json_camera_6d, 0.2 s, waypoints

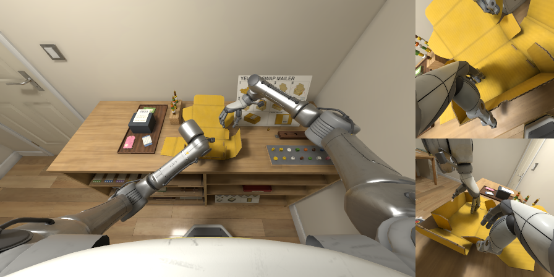R 118 -72 764, -12 82 56, -99 -10 -7, 41, tips 14 22 134, 25 79 135, 6 79 135, -11 79 131. L -50 77 741, -1 81 58, -1 58 -81, 102, tips 9 8 133, 25 -111 135, 7 -110 136, -12 -111 131. Base. Head 0 52. Camera 667, 0 -61 -79
{"right": {"position": [0.118, -0.072, 0.764], "rotation": [-0.003, 0.562, -0.827, -0.992, -0.104, -0.066], "gripper": 0.041, "thumb": [0.014, 0.022, 0.134], "index": [0.025, 0.079, 0.135], "middle": [0.006, 0.079, 0.135], "ring": [-0.011, 0.079, 0.131]}, "left": {"position": [-0.050, 0.077, 0.741], "rotation": [1.000, 0.012, -0.002, -0.008, 0.581, -0.814], "gripper": 0.102, "thumb": [0.009, 0.008, 0.133], "index": [0.025, -0.111, 0.135], "middle": [0.007, -0.110, 0.136], "ring": [-0.012, -0.111, 0.131]}, "base": [0.000, 0.000, 0.000], "head": [0.000, 0.907]}

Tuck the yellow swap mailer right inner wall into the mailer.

{"right": {"position": [0.116, -0.051, 0.779], "rotation": [-0.004, 0.524, -0.851, -0.998, -0.060, -0.033], "gripper": 0.038, "thumb": [0.014, 0.023, 0.134], "index": [0.025, 0.077, 0.135], "middle": [0.007, 0.078, 0.135], "ring": [-0.011, 0.079, 0.131]}, "left": {"position": [-0.051, 0.083, 0.746], "rotation": [1.000, 0.011, -0.005, -0.010, 0.558, -0.830], "gripper": 0.102, "thumb": [0.010, 0.005, 0.134], "index": [0.025, -0.110, 0.136], "middle": [0.007, -0.116, 0.136], "ring": [-0.011, -0.111, 0.131]}, "base": [0.000, 0.000, 0.000], "head": [0.000, 0.906]}
